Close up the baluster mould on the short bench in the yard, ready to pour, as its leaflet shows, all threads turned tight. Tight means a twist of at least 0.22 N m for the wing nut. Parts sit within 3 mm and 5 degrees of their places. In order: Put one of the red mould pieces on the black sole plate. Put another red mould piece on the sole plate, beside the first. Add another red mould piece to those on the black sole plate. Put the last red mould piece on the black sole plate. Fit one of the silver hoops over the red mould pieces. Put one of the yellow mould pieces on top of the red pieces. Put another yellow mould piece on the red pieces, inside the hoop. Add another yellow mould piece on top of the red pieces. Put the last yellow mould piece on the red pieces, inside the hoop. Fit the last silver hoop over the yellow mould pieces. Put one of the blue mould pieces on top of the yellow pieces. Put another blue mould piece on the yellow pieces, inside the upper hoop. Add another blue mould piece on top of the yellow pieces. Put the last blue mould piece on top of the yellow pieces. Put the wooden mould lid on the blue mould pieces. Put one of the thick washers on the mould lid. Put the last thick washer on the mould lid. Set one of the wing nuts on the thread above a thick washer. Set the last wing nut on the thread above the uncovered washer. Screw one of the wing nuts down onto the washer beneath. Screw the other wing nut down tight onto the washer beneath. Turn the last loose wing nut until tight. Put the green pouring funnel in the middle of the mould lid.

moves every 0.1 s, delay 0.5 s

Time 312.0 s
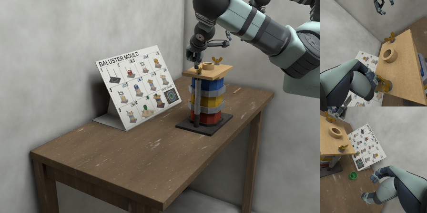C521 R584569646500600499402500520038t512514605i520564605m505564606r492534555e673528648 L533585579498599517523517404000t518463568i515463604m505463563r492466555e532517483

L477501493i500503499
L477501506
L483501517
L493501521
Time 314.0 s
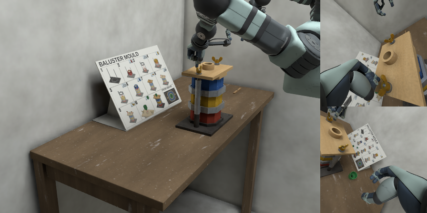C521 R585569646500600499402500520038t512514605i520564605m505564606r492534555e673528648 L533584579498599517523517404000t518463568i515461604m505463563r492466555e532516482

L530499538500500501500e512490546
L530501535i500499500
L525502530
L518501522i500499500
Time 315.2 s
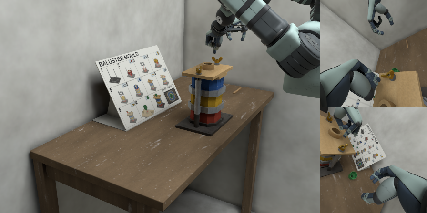C521 R585569646500600499402500520038t512514605i520564605m505564606r492534555e673528648 L554576607497599516523517404000t518463568i515463604m505463563r492466555e542507513

hold
L500507498
L500513497501500500500
L500514497
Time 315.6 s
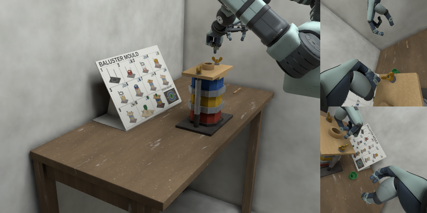C521 R585569646500600499402500520038t512514605i520564605m505564606r492534555e673528648 L554576608497599517523517404000t518463568i515462604m505463563r492466555e543507514

L500513498
L501512499
L500510501
L497506508
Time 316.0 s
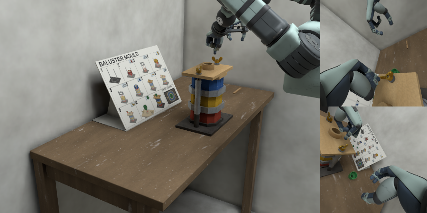C521 R585569646500600499402500520038t512514605i520564605m505564606r492534555e673528648 L554578608497599517523517404000t518463568i515461604m505463563r492466555e542507514

L495503516
L503501520
L514501518i499499501e508504519
L523501508
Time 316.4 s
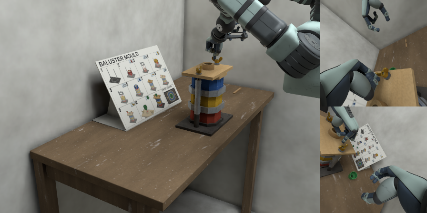C521 R585569646500600499402500520038t512514605i520564605m505564606r492534555e673528648 L554583608497598517523518404000t518463568i515461604m505463563r492466555e541510516

L525501496i499497501
L520500484i499497501
L512500476
L498500475i500501500
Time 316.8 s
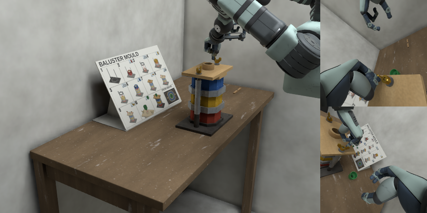C521 R585569646500600499402500520038t512514605i520564605m505564606r492534555e673528648 L554584614496598517523518404000t518463568i515462604m505463563r492466555e542512521

L487501479i500502499
L478501489i500503499
L475501500i501505499
L479501513i500502499
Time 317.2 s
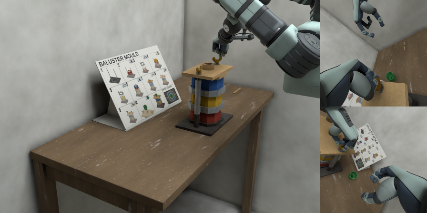C521 R585569647500600499402500520038t512514605i520564605m505564606r492534555e673528648 L561584613496598517523518404000t518463568i514457606m505463563r492466555e545510524

L489501521
L503501522i500499500
L514501519e508504520
L523501509
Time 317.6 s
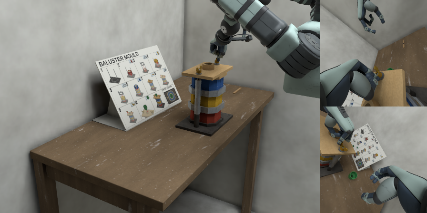C521 R585569646500600499402500520038t512514605i520564605m505564606r492534555e673528648 L557584606497598518523518404000t518463568i514460605m505463563r492466555e541510516

L525501497i499497502
L521501485i499498501
L513501477i500499501
L500500475i500501500
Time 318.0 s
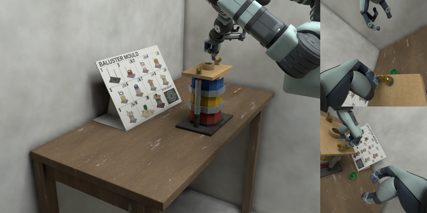C521 R585569646500600499402500520038t512514605i520564605m505564606r492534555e673528648 L554584614496598517523518404000t518463568i515465602m505463563r492466555e542512520

L487500478i500501500
L478501488i500503499
L475501499i500504499
L479501512i500503499
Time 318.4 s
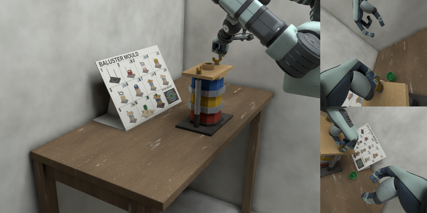C521 R585569647500600499402500520038t512514605i520564605m505564606r492534555e673528648 L561585614496598517523518404000t518463568i514458605m505463563r492466555e544511524

L489501521
L503501523
L514501519e508504520
L522501509i499497501
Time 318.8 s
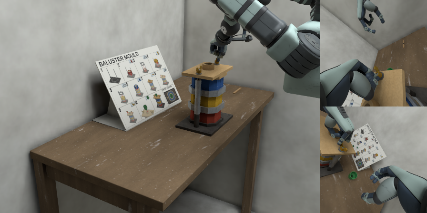C521 R585569646500600499402500520038t512514605i520564605m505564606r492534555e674528648 L558585606497598518522518404000t518463568i514458605m505463563r492466555e541510517

L525501498i499497501
L522501486i499497501
L513500477
L500500474
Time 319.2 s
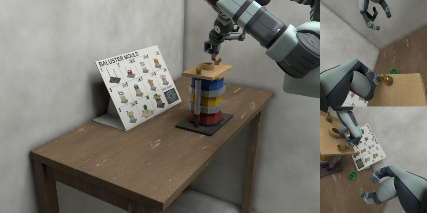C521 R585569646500600499402500520038t512514605i520564605m505564606r492534555e673528648 L554585614496598517523518404000t518463567i515463603m505463563r492466555e541512520

L488501478
L479501488
L475501499i500504499
L478501511i500504499
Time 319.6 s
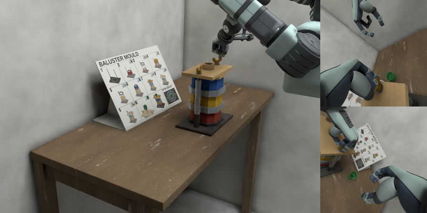C521 R585569647500600499402500520038t512514605i520564605m505564606r492534555e673528648 L562585613496598518523518404000t518463568i514457606m505463563r492466555e544511524

L487500520
L501501523
L514501520i499497501e508504521
L523501510
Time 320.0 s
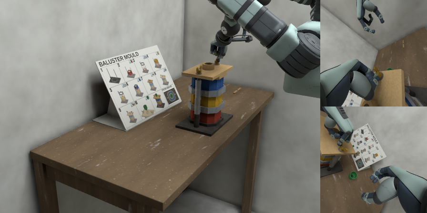C521 R585569646500600499402500520038t512514605i520564605m505564606r492534555e674528648 L557585606497598518523518404000t518463568i514459605m505463563r492466555e541510517

L525501498i499496501
L521501486i499497501
L514500477i500499500
L501501475i499498500
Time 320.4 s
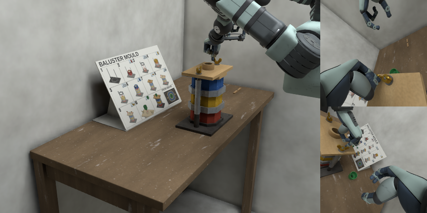C521 R585569646500600499402500520038t512514605i520564605m505564606r492534555e673528648 L553585614497598517523517404000t518463568i515464603m505463563r492466555e541513520

L489501478i500502499
L479501487i500504499
L475501497i501505499
L479501508i501504499
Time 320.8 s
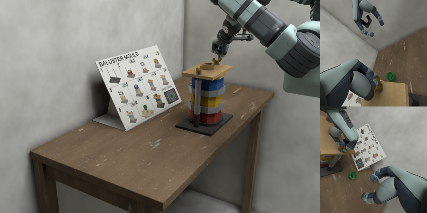C521 R585569647500600499402500520038t512514605i520564605m505564606r492534555e673528648 L561585614496598517523518404000t518463568i514457605m505463563r492466555e544512524

L488501515i500503499
L497501515i500503499
L502501512
L505501509i499498501
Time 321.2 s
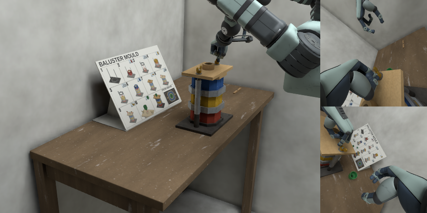C521 R585569646500600499402500520038t512514605i520564605m505564606r492534555e674528648 L558585606497598518523518404000t518463568i514458605m505463563r492466555e540511517

L506501508i499497501
L506501505i499496501
Li499495501
L504500502i499494501
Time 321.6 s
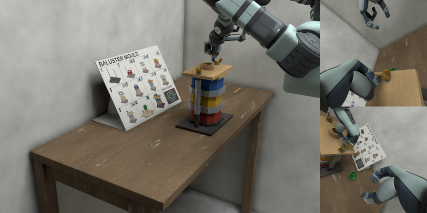C521 R585569646500600499402500520038t512514605i520564605m505564606r492534555e673528648 L553585611496598517523518404000t518463567i515466602m505463563r492466555e540513519

Li499494502
Li499493502
L507500504i499493502
L510500506i498492502e502503507
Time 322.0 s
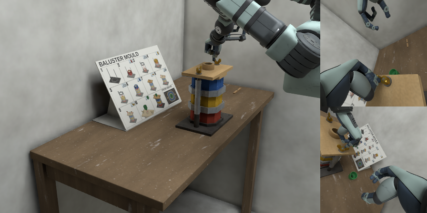C521 R585569646500600499402500520038t512514605i520564605m505564606r492534555e673528648 L554586613496598517523518404000t517464568i515465603m505463563r492466555e541513522

L510501505i498492502e502503506
Li498491502
hold
Li498490503
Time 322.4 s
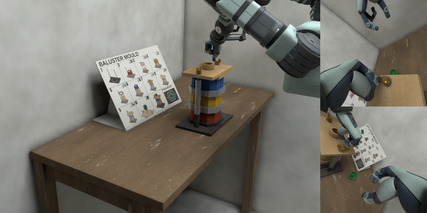C521 R585569646500600499402500520038t512514605i520564605m505564606r492534555e673528648 L554586613496598517523518404000t517464568i515464603m505463563r492466555e541513522

L506501503
L502501502i498490503
L499500501i498489503
L497497499i498490502
L496494496
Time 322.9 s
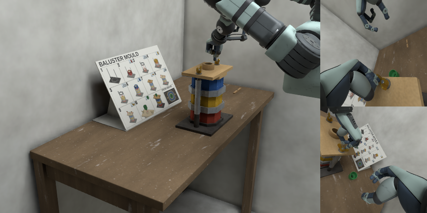C521 R584569646500600499402500520038t512514605i520564605m505564606r492534555e673528648 L555585614496598517523518404000t517464568i515463603m505463563r492466555e542513523

L497489495i500501500
L499485495i501505499
L496484490i501505499
L490485482i501504499
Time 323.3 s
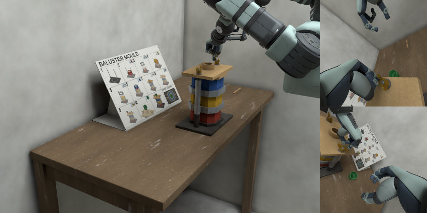C521 R585569646500600499402500520038t512514605i520564605m505564606r492534555e674528648 L555585614496598518523518404000t518463568i514456606m505463563r492466555e541514522

L482489469
L477494459
L474497454e485504451
L473499453e487508450
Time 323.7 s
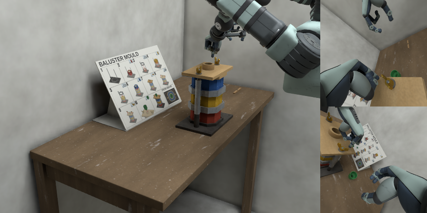C521 R585569646500600499402500520038t512514605i520564605m505564606r492534555e674528648 L554582613497598517523518404000t518463568i514455606m505463563r492466555e541511520

L476501459499500501500e491508455
L481502466e494509463
L488502476e497507474
L492501485
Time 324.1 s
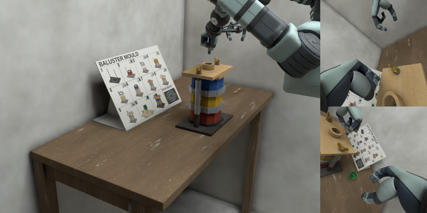C521 R585569646500600499402500520038t512514605i520564605m505564606r492534555e673528648 L547576602496598518523518404000t518463568i515459605m505463563r492466555e538509506

L496501492
L498501496
hold
L500500498
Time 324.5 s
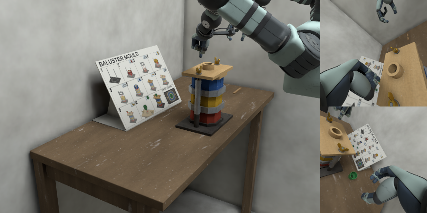C521 R585569646500600499402500520038t512514605i520564605m505564606r492534555e673528648 L538576586496598517523518404000t518463568i515459605m505463563r492466555e534512486

hold
hold
hold
L499508499500500499500
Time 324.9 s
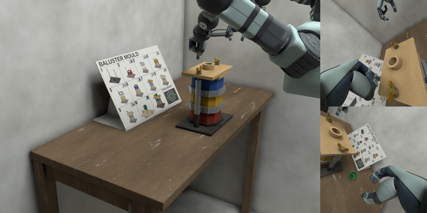C521 R585569646500600499402500520038t512514605i520564605m505564606r492534555e673528648 L534576580496599517523517404000t518463568i515459605m505463563r492466555e533514482

L498515498
L498517497500500499500
L500516497
L501514499
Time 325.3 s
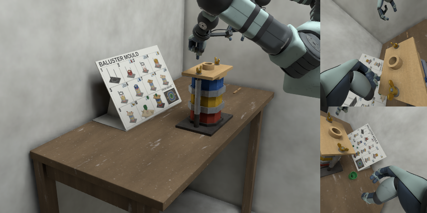C521 R585569646500600499402500520038t512514605i520564605m505564606r492534555e673528648 L534576580496599517523517404000t518463568i515459605m505463563r492466555e534514481

L501512500
L504507499
L508503499
L511501498
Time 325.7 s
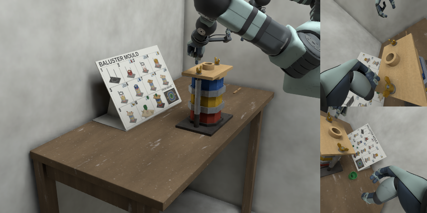C521 R585569646500600499402500520038t512514605i520564605m505564606r492534555e673528648 L533582579497599516523516404000t518463568i515459605m505463563r492466555e532516481

L511501497
L509500495
L510501493i500502499
L509501491i500504499
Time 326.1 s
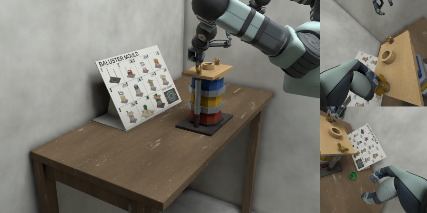C521 R585569646500600499402500520038t512514605i520564605m505564606r492534555e673528648 L534585579497599516523517404000t518463568i515459605m505463563r492466555e531518482

L508501490i500504499
L505501489i501508498
L503501489i502511497
L502501491i502512496
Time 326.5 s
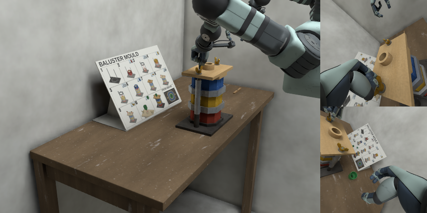C521 R584569646500600499402500520038t512514605i520564605m505564606r492534555e673528648 L537585578497599517523517404000t518463568i514456606m505463563r492466555e531517482

Li502514496
Li502515495
Li503517495
Li503518494
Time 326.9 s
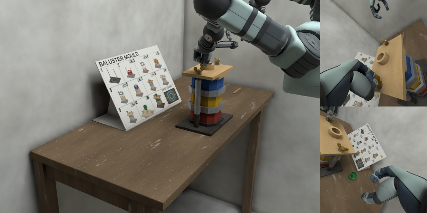C521 R585569647500600499402500520038t512514605i520564605m505564606r492534555e673528648 L539585576497599517523517404000t518463568i513451607m505463563r492466555e532517480

L501501497i503519494
L502501500i503519493
L503499503i503519493
L502496503i503518493
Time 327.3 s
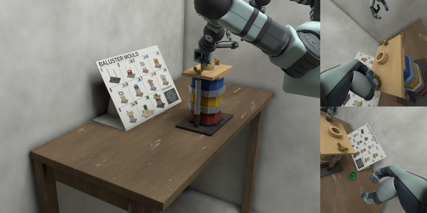C521 R585569647500600499402500520038t512514605i520564605m505564606r492534555e674528648 L540585575497599517523517404000t518463568i513451607m505463563r492466555e532517478

L502491502
L502485499i500514494
L502482497
L501481497i501507497e504495494
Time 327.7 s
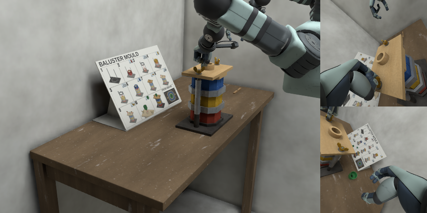C521 R585569647500600499402500520038t512514605i520564605m505564606r492534555e673528648 L539585576497599517523517404000t518463568i515456606m505463563r492466555e532517479

L500484499i499497501
L500490500i499494502
L500495500i499494502
Li499495502
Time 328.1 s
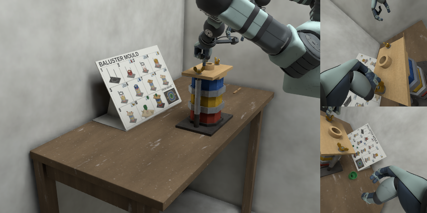C521 R585569647500600499402500520038t512514605i520564605m505564606r492534555e673528648 L540582577497599516523517404000t518463567i516464603m505463563r492466555e533514481

hold
Li500499500
Li500499500
hold
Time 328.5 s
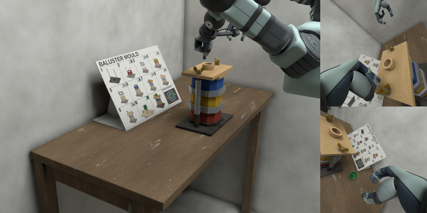C521 R585569646500600499402500520038t512514605i520564605m505564606r492534555e673528648 L540575577497599517523517404000t517464568i515464603m505463563r492466555e535512479

hold
L502500499
hold
hold
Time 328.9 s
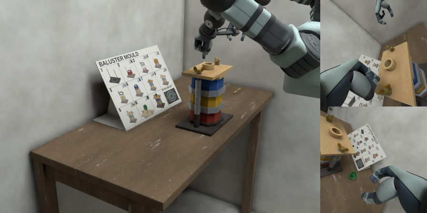C521 R585569646500600499402500520038t512514605i520564605m505564606r492534555e673528648 L540575577497599517523517404000t518463568i515461604m505463563r492466555e535512479

R500501499t500501499 L501500498
R493504500t500497499i500504500m500504499 L498493495500499500500
R486508500500499500500t500493499i500507500m500507499 L495486490499497500500
R480516500500498501500t500490500i500510500m500510500 L489484480498495500500
R475524500501497501500t500489500i500511500m500511500 L482486470498493499500
R470531500501497501500t500489500i500511500m500511500 L476490460497491499500
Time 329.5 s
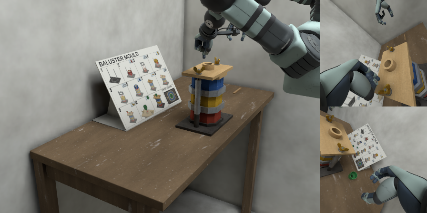C521 R585569646500600499402500520038t512514605i520564605m505564606r492534555e673528648 L540575577497599517523517404000t518463568i514459604m505463563r492466555e535512479

R466538500500496501500t500490500i500509500m500510500 L471494453496489499500
R464543501500495502500 L468497449495488499500
R464546502500495502500 L467499448494487498500
R466548502500495502500 L468500449494487498500e507517471
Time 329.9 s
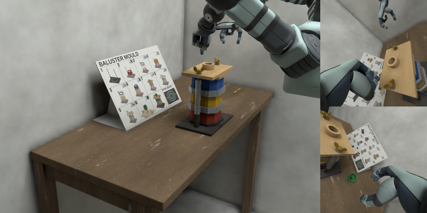C521 R579573647500600499402500519050t512508604i520571605m505571605r492534555e669527648 L537570573497599515527515405000t518463568i514459604m505463563r492466555e537511474

R469549501500495502500 L470502451495487498500e506518475
R475548501500495502500 L473504457496489499500e505518479
R482545501501496502500 L478505463497492499500
R491540500 L484507473498495499500
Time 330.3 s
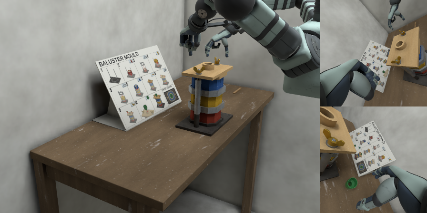C521 R563591647499600500401499512076t512495604i520583605m505584605r492534555e657526650 L524566551497600509544509410000t518463568i514459604m505463563r492466555e541514458

R497533500500499501500 L489509481498496500500
R500524500 L495506490
R501515500 L499502497
R501508500 L501501500500500500500
